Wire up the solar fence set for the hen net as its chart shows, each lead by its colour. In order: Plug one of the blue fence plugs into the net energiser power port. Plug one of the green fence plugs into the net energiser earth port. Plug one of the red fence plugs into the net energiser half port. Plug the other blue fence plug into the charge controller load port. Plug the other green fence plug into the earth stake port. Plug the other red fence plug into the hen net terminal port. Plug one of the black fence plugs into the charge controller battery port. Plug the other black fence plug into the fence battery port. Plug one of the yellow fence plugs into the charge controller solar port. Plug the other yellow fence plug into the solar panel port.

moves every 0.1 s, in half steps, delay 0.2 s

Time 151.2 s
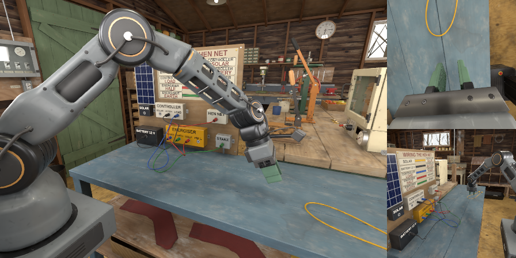C517 R565573364540589480457500410028e474487350

R589530440500518498500
R580530446500516500500
R563524458500512500500
R545518470500508498500
R526512483
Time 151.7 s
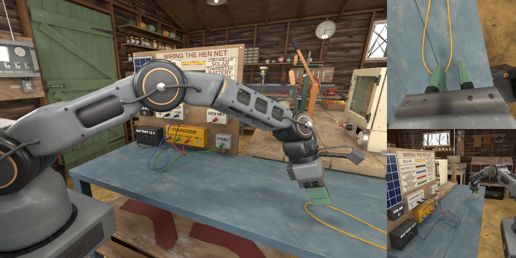C517 R586579350537590475444500417028e488510346

hold
hold
hold
hold
hold
hold
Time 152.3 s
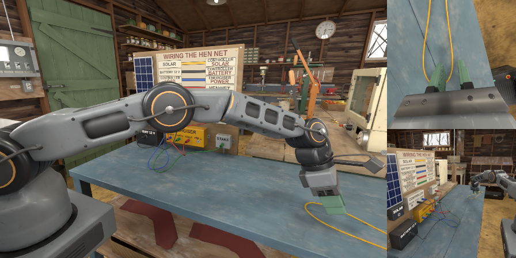C517 R589581348537589474443500418028e490515345

hold
R504516501
R506532503
R507548505
R506548503
R502542502
R502528500
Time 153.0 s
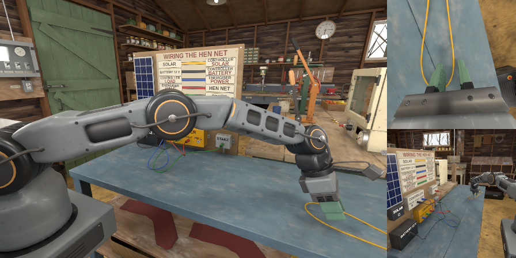C517 R591588348537589474443500418028e492523346

R500514500
hold
hold
hold
R500500500500500500473
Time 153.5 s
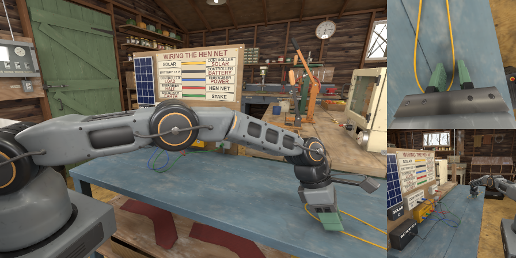C517 R591593348537589474443500418028e492525346

hold
hold
hold
hold
hold
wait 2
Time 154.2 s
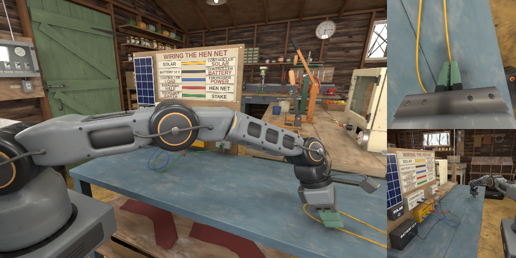C517 R591593348537589474443500418002e492525346

R491498505
R474496515
R449494527
R428494537
R413496545
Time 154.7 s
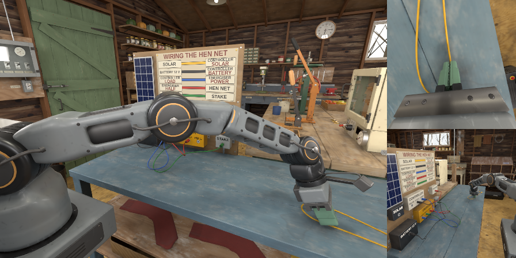C517 R586593351538589474443500418002e490516347

R407498548
R407500546
R407502546
R407502548
R407502548
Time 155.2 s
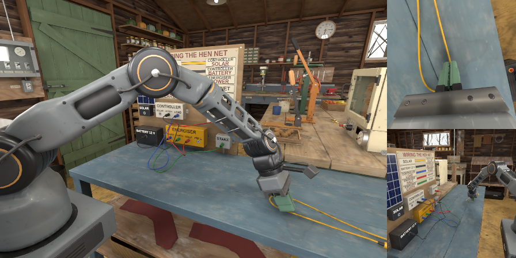C517 R562592363538589474443500418002e480497353

R411502545
R418502540
R434502532
R453500524
R472500516
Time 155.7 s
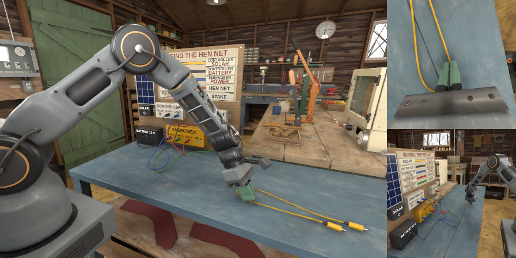C517 R541592374538589474443500418002e470487359

hold
hold
hold
hold
R500500500500500500525
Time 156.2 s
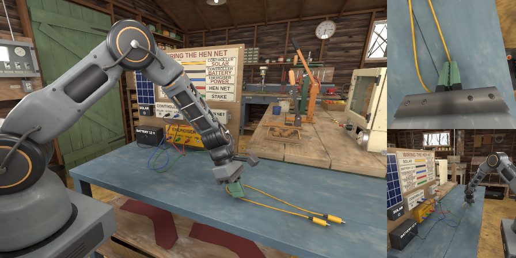C517 R537592376537589474443500418002e468486360

hold
hold
hold
hold
hold
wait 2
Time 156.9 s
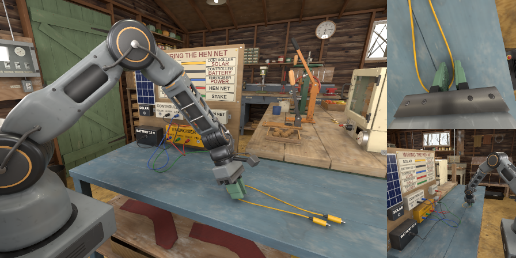C517 R537592376537589474443500418026e468486360

R502498498
R509482495
R523464487
R547450476502500504500
R570448463505500505500
R589460453505500509500
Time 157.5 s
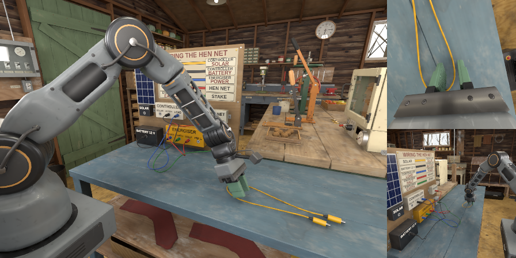C517 R540587374537589474443500418027e468484357

R598478447507500511500
R602490447507500511500
R600494447507500509500
R589500453505500505500
R577506458502500504500
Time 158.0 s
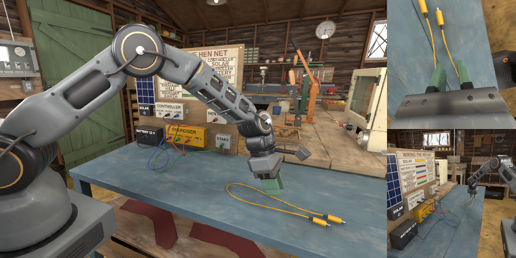C517 R564580362529594480443500418027e480495349

R559508470
R540506481
R521502489
hold
hold
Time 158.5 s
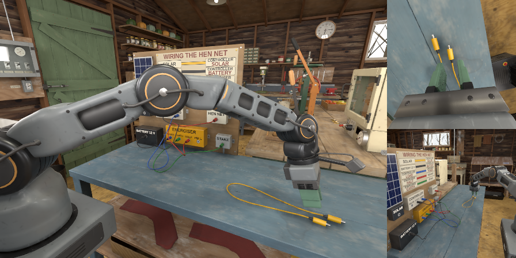C517 R580581353526595482443500418027e488510346

hold
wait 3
R502516500
R506534499
R506550497500498500500
R504550498
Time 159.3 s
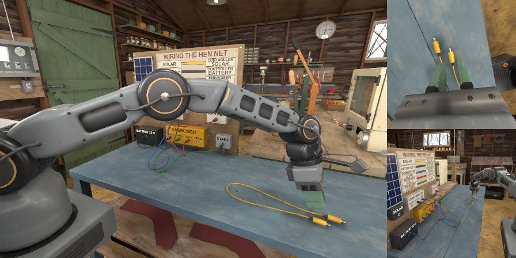C517 R581583353526595481443500418027e489512346

R502540498
R502528500
R500516500
hold
hold
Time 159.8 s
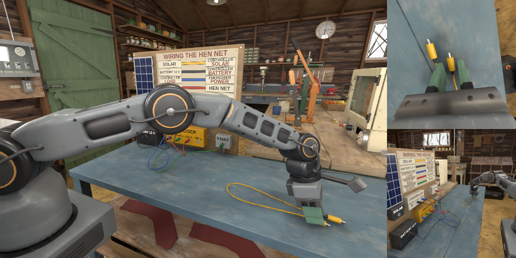C517 R582594353527595482443500418027e490517346

hold
hold
hold
hold
R500500500500500500473
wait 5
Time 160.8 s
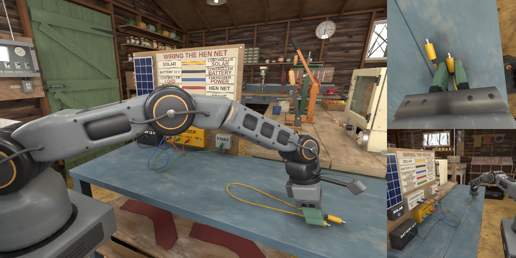C517 R582594353527595482443500418013e490517346

R498488500
R496468502
R481450510500496500500
R451446524500490500500
R422450538500484500500
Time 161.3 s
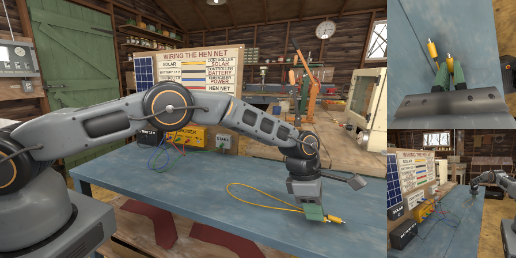C517 R580588353527595482444500417013e489512346

R405460548500480500500
R400470551500480502500
R396472551500480502500
R396472551500480502500
R396472551500478500500
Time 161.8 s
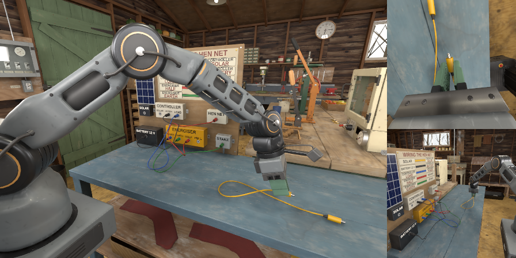C517 R557578365530595487459500409013e473486349

R398472551500478500500
R396472551500478502500
R396472553500478502500
R396472553500480502500
R398472553500480502500
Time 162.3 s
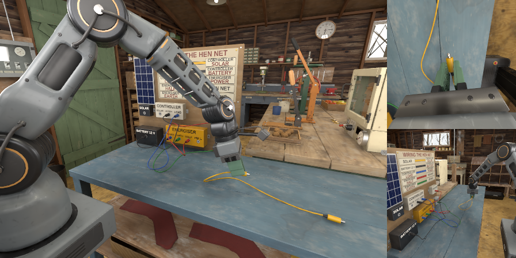C517 R530571378532594493477500403013e454471351

R398472553500478502500
R396472553500478500500
R396472551500480500500
R396472553500480502500
R396472553500478502500
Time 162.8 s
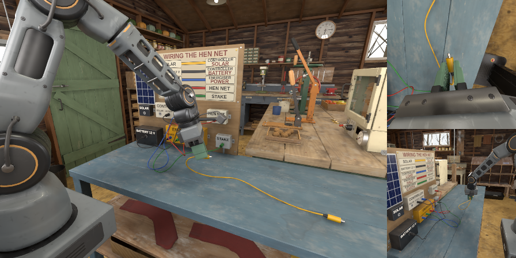C517 R503563391533594498495500400013e436463349

R396472553500478502500
R396472553500478502500
R399472559500476502500
R403472566500474500500
R411474576500470500500
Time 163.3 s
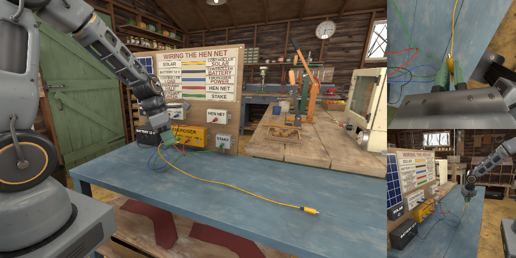C517 R476556404532595505515500401013e423460343

R420478587500466502500
R432482597500462502500
R445484606500460502500
R458486612500456502500
R468490615502454502500
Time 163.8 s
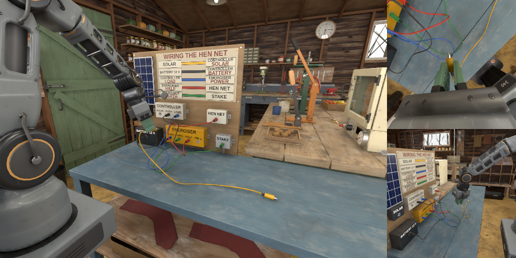C517 R456551426529595514544499410013e421461349

R472492616502454500500
R472492616502454500500
R474494618500454500500
R478496618500456500500
R483504609502462500500
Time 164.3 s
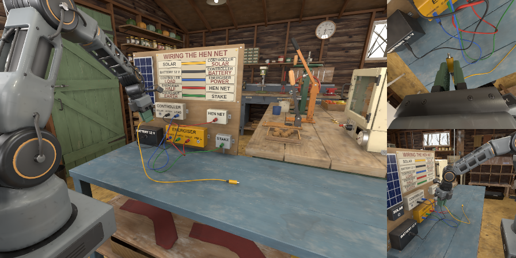C517 R449548455521595524576500435013e423467367

R492512598502470500500
R500514579502478500500
R501512558500484500500
R500508536500490500500
hold
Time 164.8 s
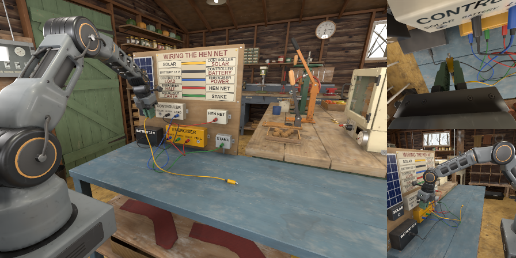C517 R447551477514595529590500456013e425478383

hold
hold
hold
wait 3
R511498509
R522496517
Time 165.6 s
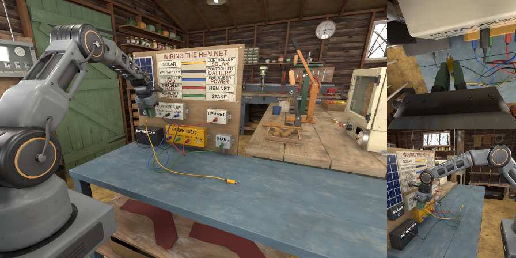C517 R447551480514595529591500458013e426480385

R525496523
R519496524
R512498519
R508500515
R505500511
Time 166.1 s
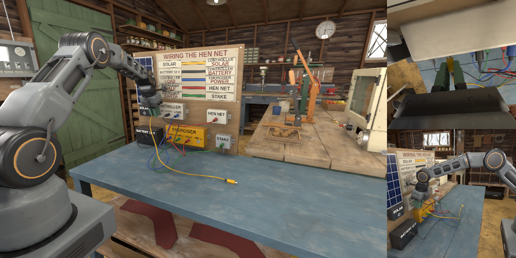C517 R451550485514595529591500458013e428485389

R505500511502500500500
R505500507
hold
hold
R505500509
R508500513
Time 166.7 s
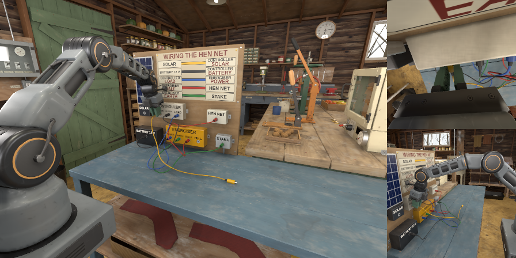C517 R452550486513595529591500458013e429486390

R508500515
R508500515
R508500515
hold
hold
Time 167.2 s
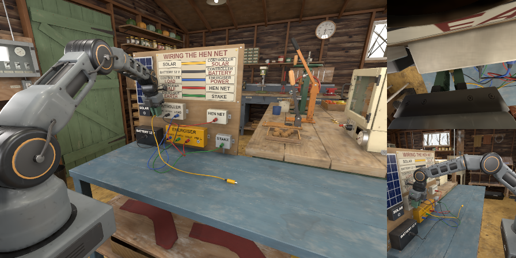C517 R452550487513595528591500458013e429488392

R505502509
R505502505
R502502502
R502500500
R502500500
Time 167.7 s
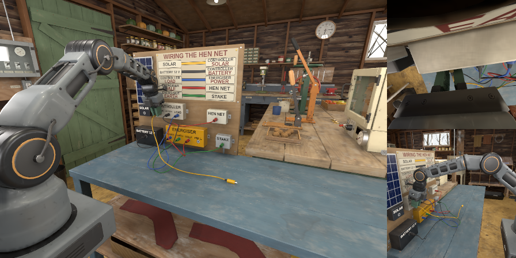C517 R452550487513595529591500458013e429487391

hold
R502500500
hold
R502500500500500500515
hold
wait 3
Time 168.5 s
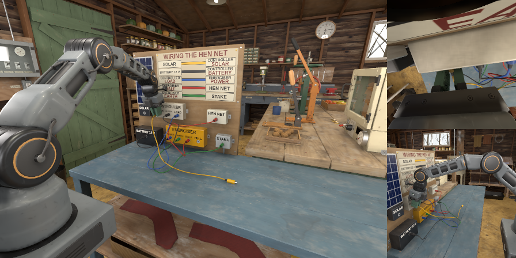C517 R452550487513595529591500458015e429487391

hold
R498498498
R495482489
R495464474500502500500
R505456447500514500500
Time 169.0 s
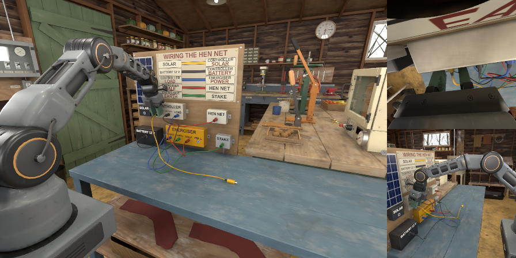C517 R452549486513595529591500458028e429486390

R520462421500526500500
R534472401500536500500
R543482392500540500500
R549490391500544500500
R551494393498544500500
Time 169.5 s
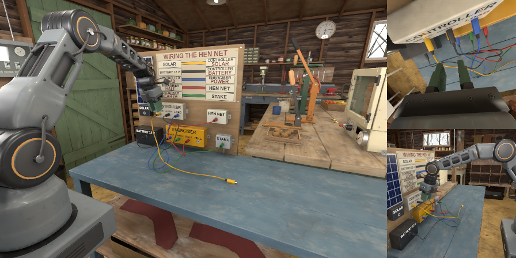C517 R458541466520594526579500438028e427471374

R558502398498546500500
R567510403498546500500
R576522412498546500500
R581532419500546500500
R588542431500546500500
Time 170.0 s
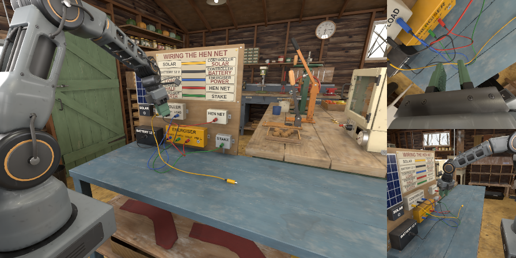C517 R473542440528595516548500412028e428465359

R591546436498546500500
R591548440498544500500
R589548440500544500500
R589548440500544498500
R591548440500544498500
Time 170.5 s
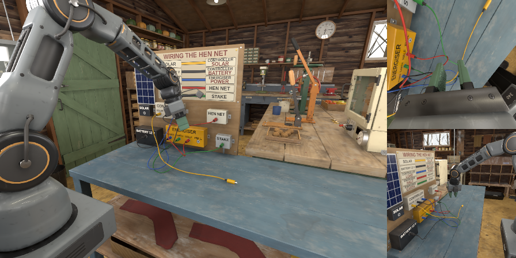C517 R496553423532595503510500400028e437467360

R592548442500544500500
R590550442500544500500
R586558443498540500500
R580564448498536498500
R567566455500530498500
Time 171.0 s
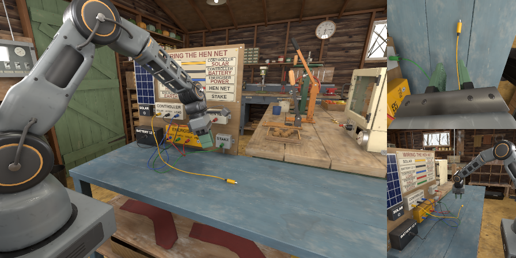C517 R519567408530595491471500404028e451475364

R554562465500524498500
R539548475500516500500
R526534485500510500500
R513518492
hold
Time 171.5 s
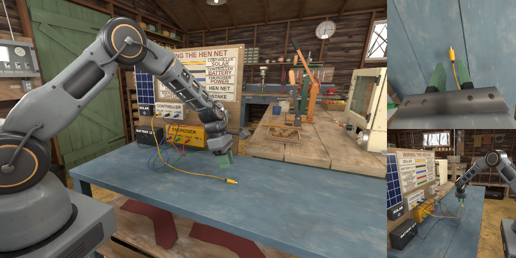C517 R532580400528595485453500412028e463484366

hold
hold
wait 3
R500516498
R500534498
R502548498
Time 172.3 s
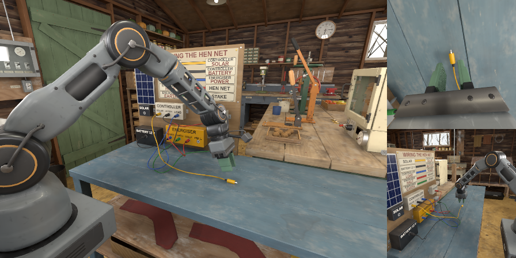C517 R532582399528595484453500412028e463485366

R502550498
R500540498
R500528500
hold
R500504502
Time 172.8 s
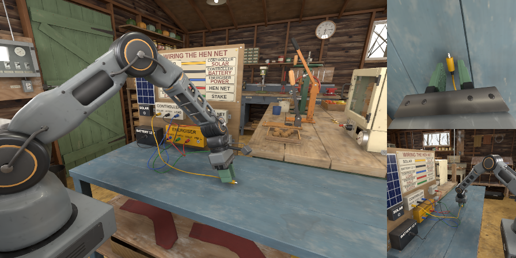C517 R533593399528595484453499412028e467490369

hold
R500500500
hold
hold
hold
R500500500500502500473
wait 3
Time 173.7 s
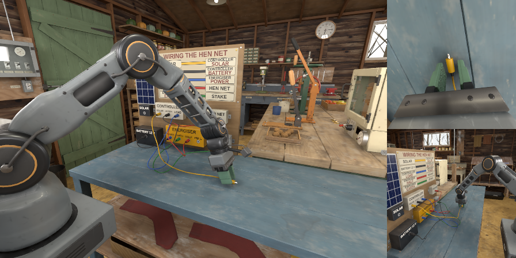C517 R533594399528595484452500412028e467491369

hold
hold
hold
hold
R498490500
R498470500500498500500
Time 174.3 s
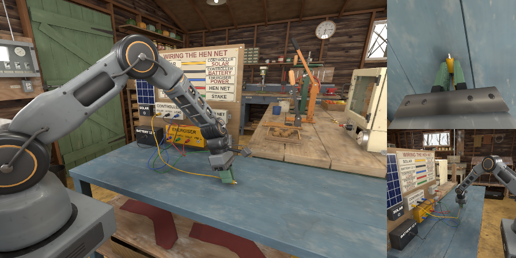C517 R533594399528595484452500412013e467491369

R483450506500494500500
R458440515500488500500
R431440527500480500500
R414448535500476500500
R404454538500474500500
